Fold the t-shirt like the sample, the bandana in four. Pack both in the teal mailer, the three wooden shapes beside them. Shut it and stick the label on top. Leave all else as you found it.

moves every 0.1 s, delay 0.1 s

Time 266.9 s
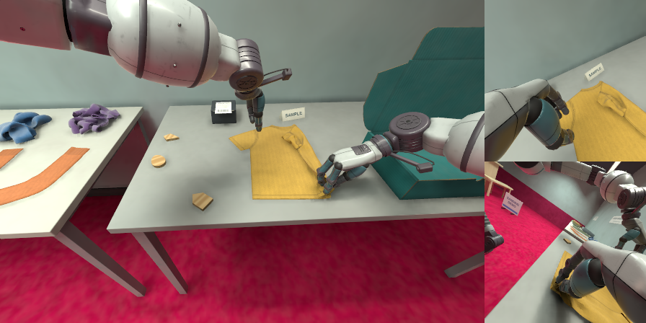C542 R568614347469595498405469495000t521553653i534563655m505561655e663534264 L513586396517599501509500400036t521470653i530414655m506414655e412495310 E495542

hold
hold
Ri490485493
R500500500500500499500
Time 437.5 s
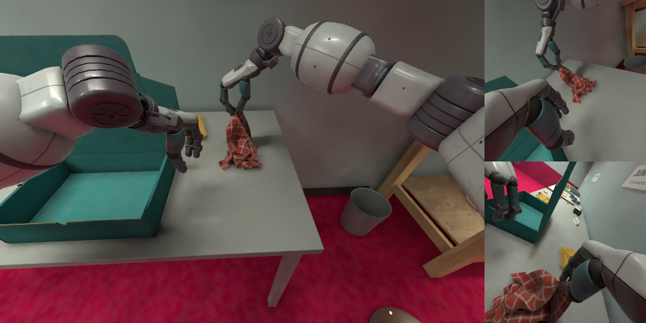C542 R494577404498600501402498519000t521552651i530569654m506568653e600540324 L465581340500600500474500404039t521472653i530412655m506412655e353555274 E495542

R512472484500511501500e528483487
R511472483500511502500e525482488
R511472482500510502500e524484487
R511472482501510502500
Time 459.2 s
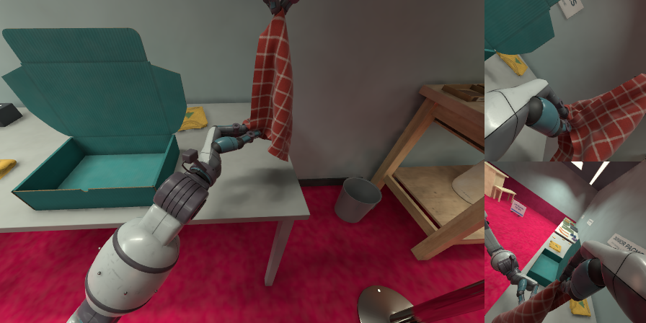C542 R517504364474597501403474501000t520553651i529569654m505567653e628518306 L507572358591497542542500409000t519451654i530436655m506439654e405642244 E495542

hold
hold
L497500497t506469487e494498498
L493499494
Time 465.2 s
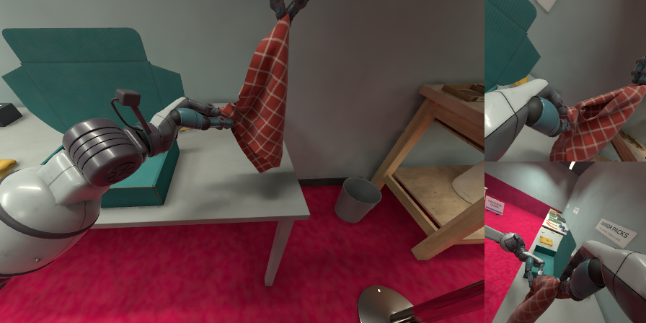C542 R521507362474596495407477528000t520553651i529569654m505567653e635518299 L489557350591532525526501404000t519450654i530435656m506438654e363601258 E495542

R506507497494513500500 L491486501498505510500
R506507497494513500500 L491486500498505509500
R507508497494513500500 L492487500497504509500
R507508498494512501500 L492487501497504509500
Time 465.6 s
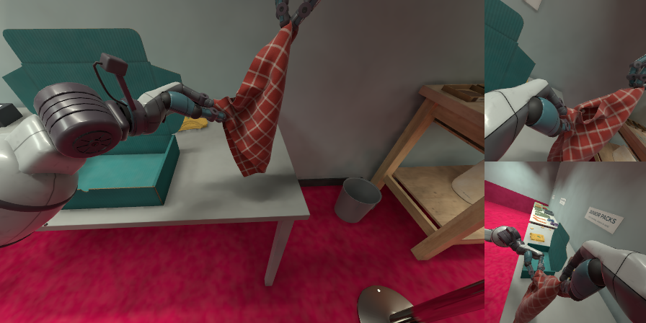C542 R524510361473596491414480547000t520553651i529569654m505567653e640518294 L485552350588544518520501402000t519450654i530435656m506438654e357589263 E495542

R507508498494512501500 L493487501498504510500
R507509497494513501500 L493487501499504510500
R507509497494513502500 L493487500499504510500
R507510497494513503500 L494487500499505509500e496475510
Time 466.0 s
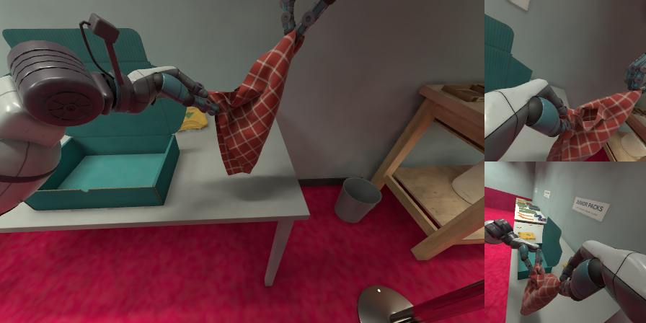C542 R526514360469594487424484563000t520553651i529569654m505567653e645519290 L482548350582556512514501401000t519450654i530435656m506438654e356579267 E495542

R507511497494512503500 L494487500500505509500
R507512497494512503500m501494497e512502485 L494487501500504510500
R507513498494512503500e511500485 L495487501499504510500
R508513498494513503500 L495487501499504510500
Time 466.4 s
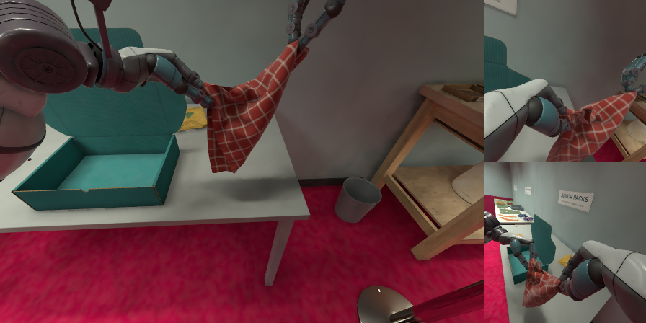C542 R529518359463591485437487577000t520553651i529569654m505567653e650519284 L479542350574567507508502400000t519450654i530435656m506438654e355569272 E495542

R508514498494513503500 L495488501499504509500
R507515497494512503500 L496487501500504509500
R506516497494512502500 L496488501500505510500
R507516497494513502500 L497488500499505510500
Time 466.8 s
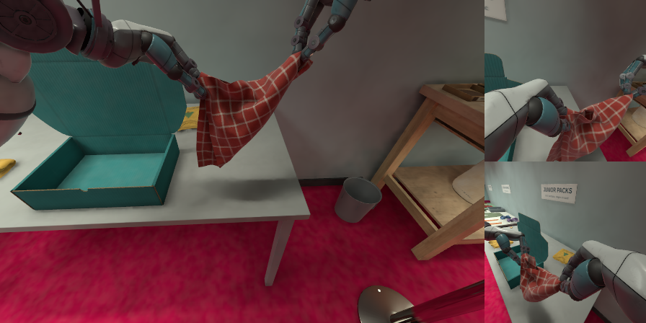C542 R532524358456588484453492588000t520553651i529569654m506567653e654521278 L477537350565576502501502400000t519450654i530435656m506438654e356562277 E495542

R507516497494513503500 L497489501499504510500
R508516498494512503500 L497489501500504509500
R506513498495509502500 L498491501500503507500
R503509499496507501500 L498494500499502505500
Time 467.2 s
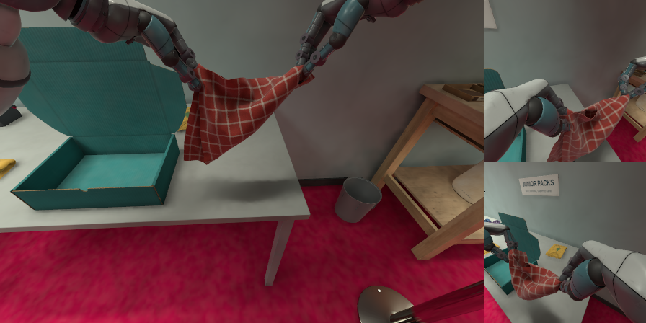C542 R534529357451586485467498594000t520553651i529569654m506567653e656523274 L475534350556583498496501400000t519450654i530435656m506438654e358556281 E495542

R501505499 L499497500500501503500
hold
L500500500
hold
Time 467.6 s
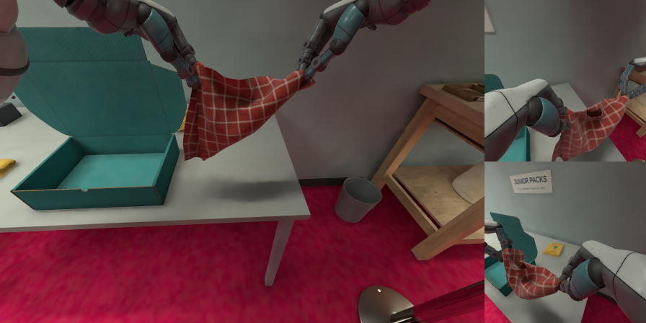C542 R535531356449585485471500596000t520553651i529569654m506567653e657524273 L475533350553585497494500400000t519450654i530435656m506438654e359554282 E495542

hold
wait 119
Lt505475491i499519493m500507497
Lt504481493i499515494m500505498
Lt504485495i498513495m500504498
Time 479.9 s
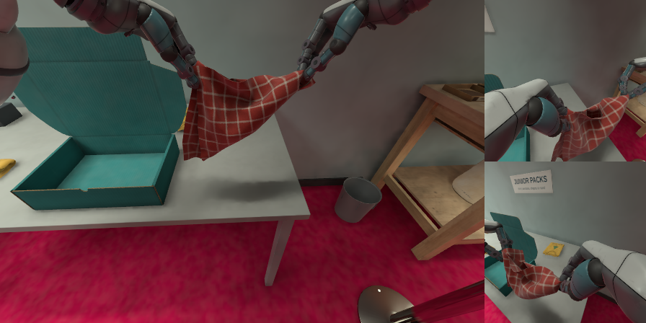C542 R535531356450585485471500596000t521553651i529569654m506567653e657524273 L475533350553585497494500400000t519449654i532436656m505438654e359554282 E495542

L499500500t503488496i497511496m501503499
L497500500t503490497i499510497m501502499
L496500500t503491497i500509497
L496500500t503492498i499507498
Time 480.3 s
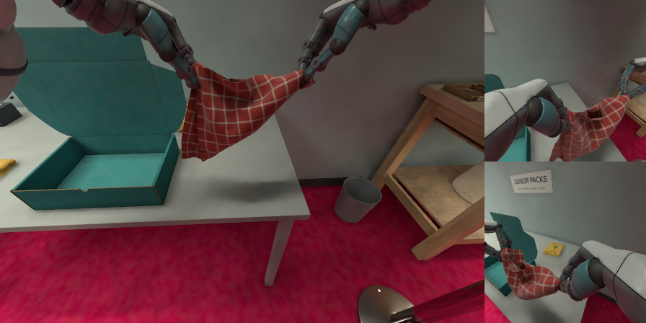C542 R535531356450585485471500596000t521553651i529569654m506567653e657524273 L474533350553585497494501400000t519451654i530436655m506438654e359554282 E495542

L497500499t503492498m500501500
L497500499i499506498
L496500500t503493498
L496500500
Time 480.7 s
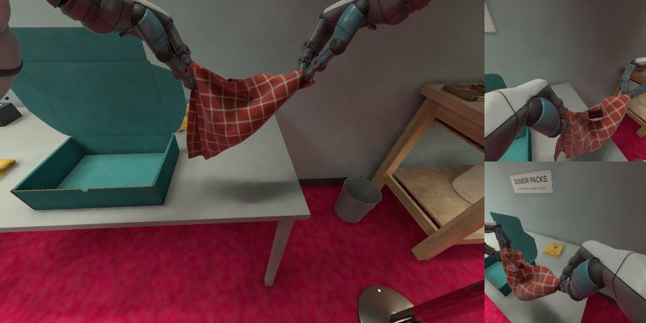C542 R535531356450585485471500596000t521553651i529569654m506567653e657524273 L473533349553585497494501400000t518451654i530435656m506438654e358554281 E495542

L496500500i499506498
L496500500t503493498m500500499
L496500500
L497500500
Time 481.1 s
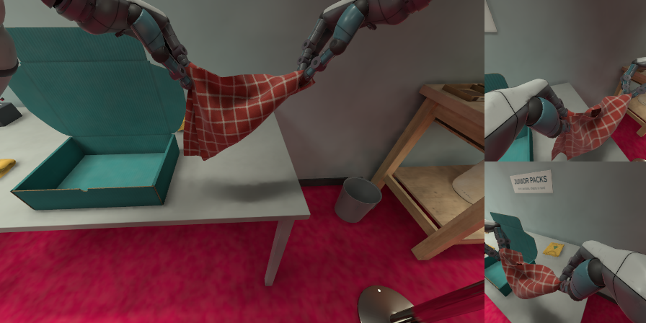C542 R535531356450585485471500596000t521553651i529569654m506567653e657524273 L471533349553585497494500400000t518451654i530436655m506438654e357554279 E495542

Lt504494499m500501500
L499499500
hold
hold
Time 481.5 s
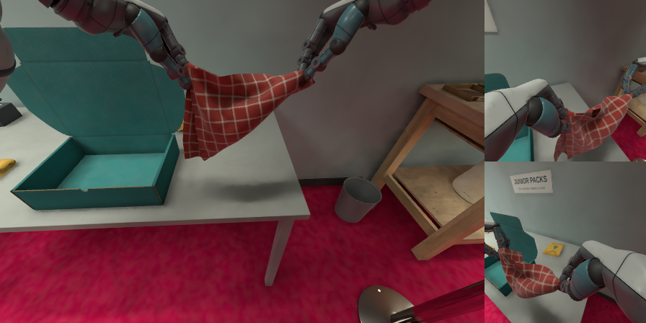C542 R535531356450585485471500596000t521553651i529569654m506567653e657524273 L471533349553585497494500400000t518451654i530436655m506438654e357554279 E495542

hold
hold
hold
hold
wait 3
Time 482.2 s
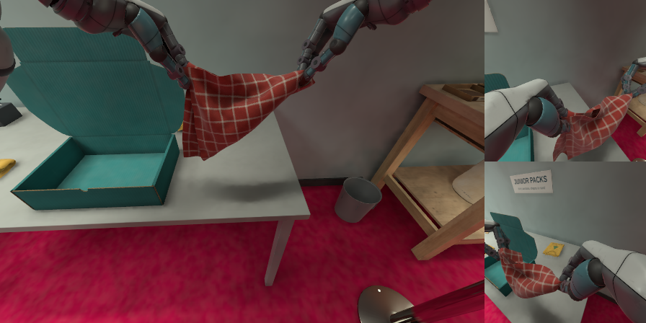C542 R535531356450585485471500596000t521553651i529569654m506567653e657524273 L471533349553585497494500400000t518451654i530436655m506438654e357554279 E495542

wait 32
Li500506498
hold
hold
hold
hold
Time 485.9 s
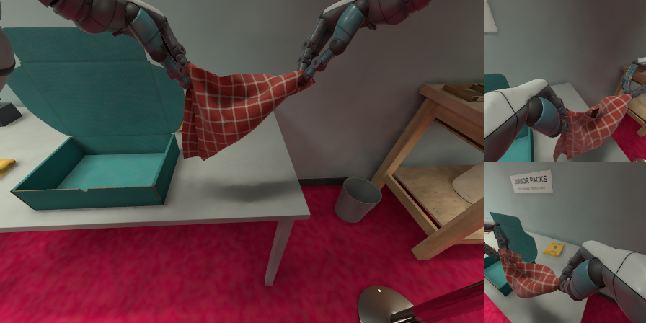C542 R535531356450585485471500596000t521553651i529569654m506567653e657524273 L471533349553585497494500400000t519451654i530435656m506438654e357554279 E495542

hold
hold
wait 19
L499500499
L497500499
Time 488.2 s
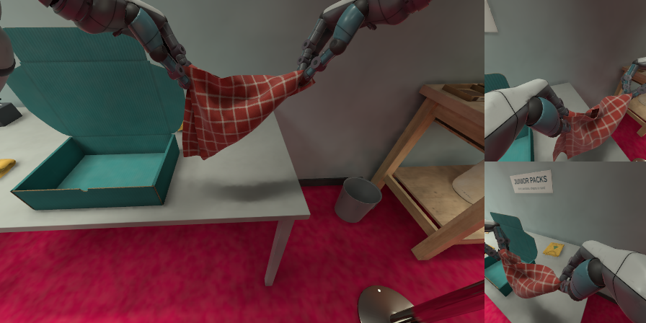C542 R535531356450585485471500596000t521553651i529569654m506567653e657524273 L471533349553585497494500400000t519451654i530435656m506438654e357554279 E495542

L496500500e497497496
L496500500
L496500500
L497501499
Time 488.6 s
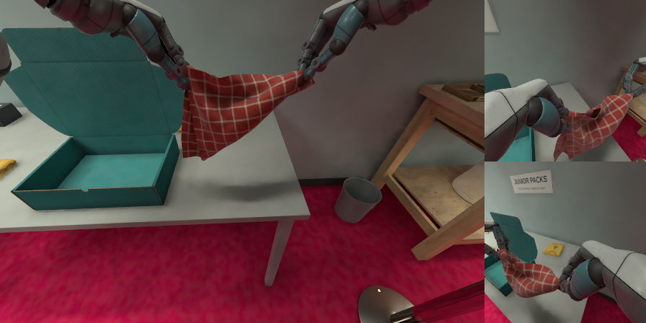C542 R535531356450585485471500596000t521553651i529569654m506567653e657524273 L469533349553585497494501400000t519451654i530435656m506438654e355554278 E495542

L497500500
L496500500
L496500500
L496500499
